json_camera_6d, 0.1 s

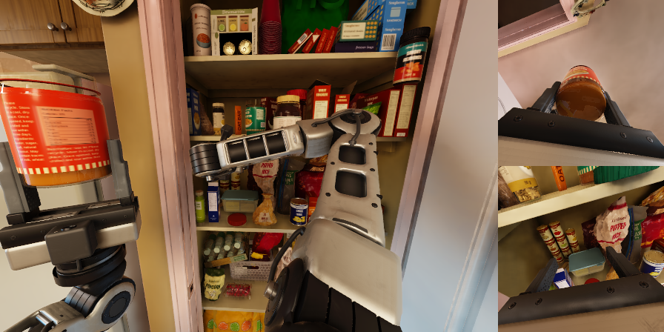R -58 -2 549, 15 5 99, 99 3 -15, 90. L -207 -17 191, 0 -98 -21, -89 10 -45, 73. Camera 1310, 0 -98 -21
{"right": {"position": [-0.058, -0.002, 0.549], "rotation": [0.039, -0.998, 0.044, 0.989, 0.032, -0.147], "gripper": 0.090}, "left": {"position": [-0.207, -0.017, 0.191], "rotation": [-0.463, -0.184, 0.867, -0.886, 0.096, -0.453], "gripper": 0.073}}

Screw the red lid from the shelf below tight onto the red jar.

{"right": {"position": [-0.059, 0.009, 0.569], "rotation": [0.048, -0.998, 0.042, 0.983, 0.039, -0.180], "gripper": 0.090}, "left": {"position": [-0.206, -0.019, 0.190], "rotation": [-0.463, -0.185, 0.867, -0.886, 0.095, -0.453], "gripper": 0.063}}
